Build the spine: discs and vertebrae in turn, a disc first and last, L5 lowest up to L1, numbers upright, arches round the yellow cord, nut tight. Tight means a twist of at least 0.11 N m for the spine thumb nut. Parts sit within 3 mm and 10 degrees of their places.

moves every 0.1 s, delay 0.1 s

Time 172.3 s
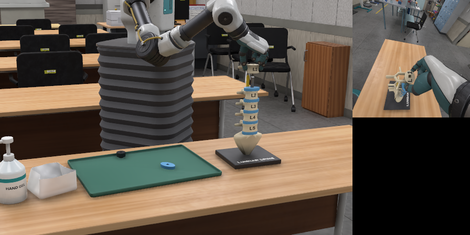C515 R563566645500593537600499505021t515522625i515572625m507545563r490543556l478542551e481555668

R500509502
R500508502
R499507501
hold
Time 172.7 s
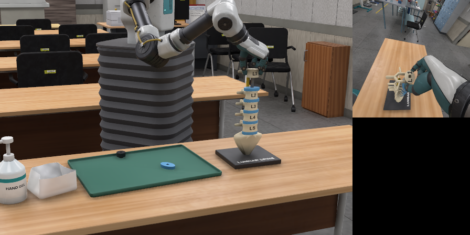C515 R563569645500593537600499505021t514521625i515571625m507545563r490543556l478542551e480556669

R500502501
hold
hold
hold
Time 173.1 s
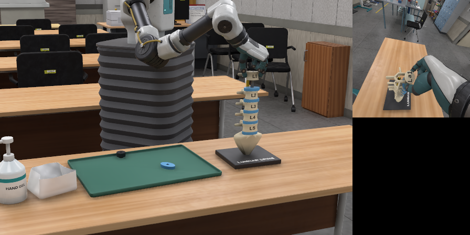C515 R563570645499593537600499505021t514521625i515571625m507545563r490543556l478542551e480556669

R500506502
R500514502
R499517502
R500513502t501509498i502491498
R500506502t500503500i500497500
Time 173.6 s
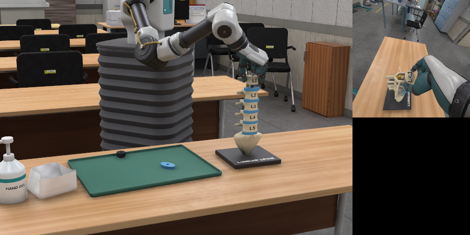C515 R563576645499593537600499505022t514521625i515571625m507545563r490543556l478542551e479558671

Rt500499500i500501500
Rt500497500i500503500
Rt500495500i500505500
Rt501493500i500508500m500499505r500499502l501498503
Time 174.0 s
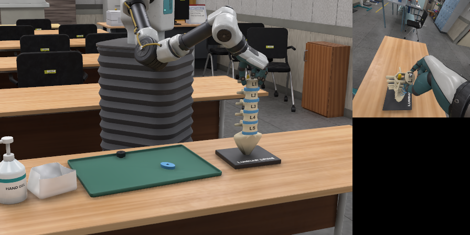C515 R563577645499593537600499505026t514518625i515574625m507545563r490543556l478542551e479558671

Rt501495500i500506500m500498507r500498506l501497504
Rt501498500m500498507r500499504l500499504
R499498501m500500506l500499502
Rr500500502l500500502
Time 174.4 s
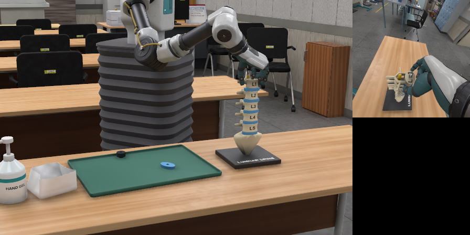C515 R563577645499593537600499505033t515513625i515580625m507542570r490541561l478540555e479558671

Ri500499500m500501503
Rr500500502l501500502
Rr500500502
Rr500500502l500500502
R500491501i500501500r500500502l500500502
R500479499
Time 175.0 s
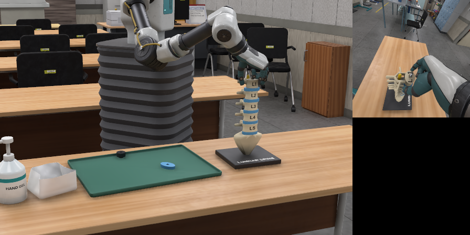C515 R563577645499593537600499505033t515513625i515579626m507543574r490541564l478539558e479558671

R500463494t500499500i500502500r500499501
R500449487r500499501
R492449480500505501500t500498500i500502500
R479462475499515502500
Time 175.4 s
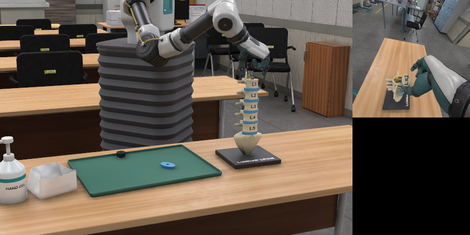C515 R563563642500593537600498504035t515513625i515581626m507544574r490540566l478539559e483551666

R465480473499525504500t500498500i500502500
R456491472498532504500
R454496473499534505500t500498500i500502500
R455499475499534505500
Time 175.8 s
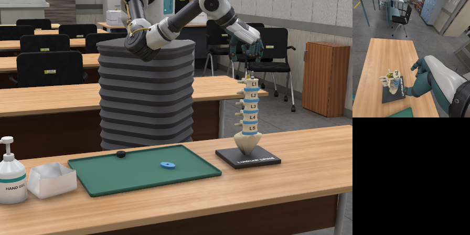C515 R551556631507594535596503472037t515511625i515583626m507544574r490540566l478539559e461547659

R462499478500529504500
R470499484500523503500
R481499490500515502500
R491499496
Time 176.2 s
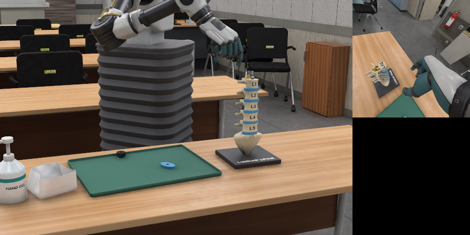C515 R538557622514594530580507441039t515510625i515584625m507544574r490540566l478539559e440534655

hold
hold
hold
hold
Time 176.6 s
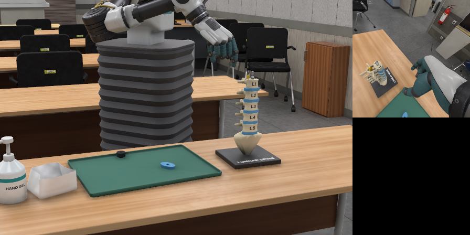C515 R536557621514594530578508438039t515510625i515584625m507544574r490540566l478539559e439532655

hold
R501498501
hold
hold
hold
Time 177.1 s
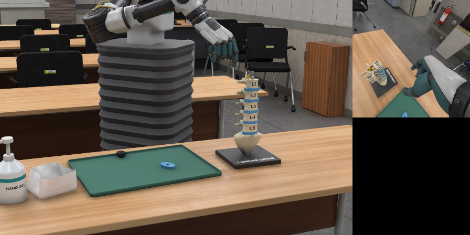C515 R537557621514594530578508438039t515510625i515584625m507544574r490540566l478539559e440533655

hold
B496495500
B490488501
B484482502
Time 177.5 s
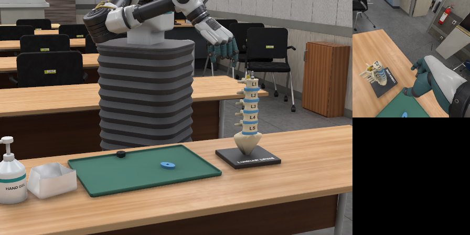C515 R536557621514594530578508438039t515510625i515584625m507544574r490540566l478539559e437533654

B482480501
B484481501
B490488501
hold
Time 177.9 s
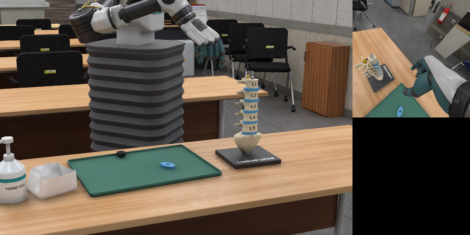C515 R525557615515594530578508438039t515510625i515584625m507544574r490540566l478539559e429533649

hold
hold
hold
hold
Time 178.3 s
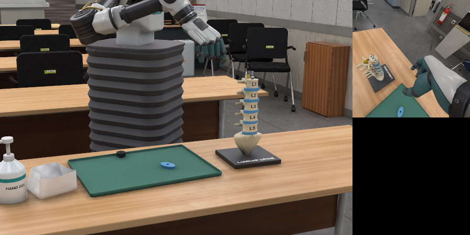C515 R528557617514594530578508438039t515510625i515584625m507544574r490540566l478539559e430533650

hold
hold
hold
hold
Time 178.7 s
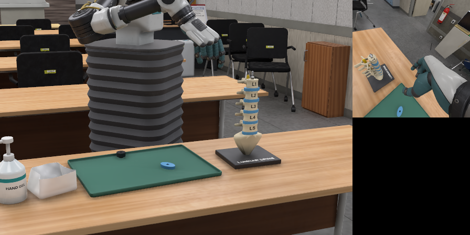C515 R526557616514594530578508438039t515510625i515584625m507544574r490540566l478539559e429533650

hold
hold
R499512496499504499500
R497527490499508499500
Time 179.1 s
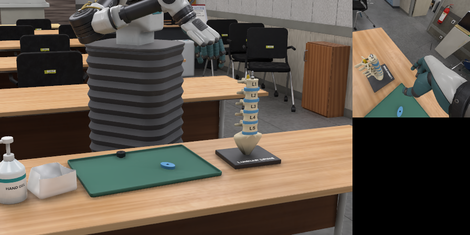C515 R527558616515594530578507437039t515510625i515584625m507544574r490540566l478539559e429533650

R490543480497515498500
R484549472494520497500
R475553466490523496500
R469553468488522495500
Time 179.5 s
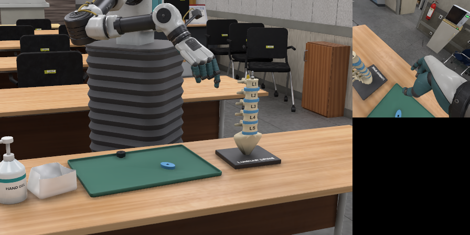C515 R522576606524595519561501421039t515510625i515584625m507544574r490540566l478539559e422535652

R466551479488516494500
R465551492489509494500
R465552510494501495500
R466553524498495497500
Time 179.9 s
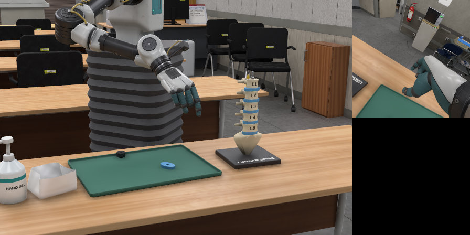C515 R509595600532595503549486414039t515510625i515584625m507544574r490540566l478539559e412534656

R466554534503491499500
R467553538506491501500
R473547537507491502500
R481542535507492502500
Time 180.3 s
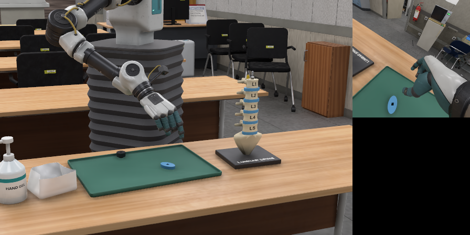C515 R497615612531594512558491419039t515510625i515584625m507544574r490540566l478539559e404538663

R491533531507492502500
R500524527506493502500
R504513519504495501500
hold
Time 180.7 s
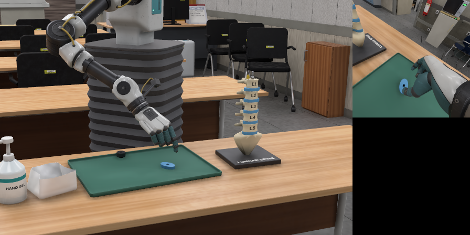C515 R495626623528594521565498424039t515510625i515584625m507544574r490540566l478539559e403547669

R501499503501499500500
hold
hold
hold
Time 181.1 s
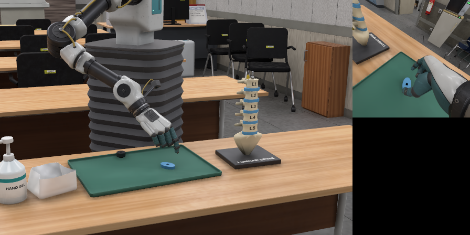C515 R495626623528593522566498425039t515510625i515584625m507544574r490540566l478539559e403547669

R498512500
R497526500
R497533500
R499529501
R500520501
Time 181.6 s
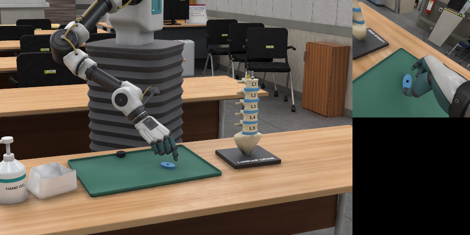C515 R494635623528593523566498425039t515510625i515584625m507544574r490540566l478539559e407557675

R500514501
R501506501
hold
hold
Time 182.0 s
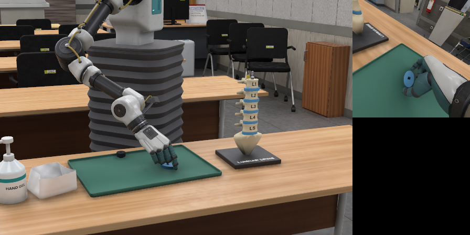C515 R494640623528593523566498425040t515509625i515584625m507544574r490540566l478539559e409560677

Rt500505500i501495500
Rt500511500i501489500
Rt499502500i500496500
Rt499506499i500497499m500500499r500500499l501500499
